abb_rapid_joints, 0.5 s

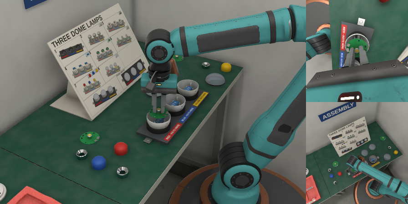R joints -47 -30 132 0 78 93, 258 214 887, 0 0 -100, 71 70 0, 15. Camera -503 890 1612, 63 -54 -57, -65 -76 0
MoveAbsJ [-47.3,-29.8,131.6,0.0,78.0,92.5], vmax, fine, tool0;
g_MoveTo 14.8;

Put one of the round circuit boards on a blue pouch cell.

MoveAbsJ [-47.2,-29.3,134.0,0.0,75.3,92.5], vmax, fine, tool0;
g_MoveTo 8.9;
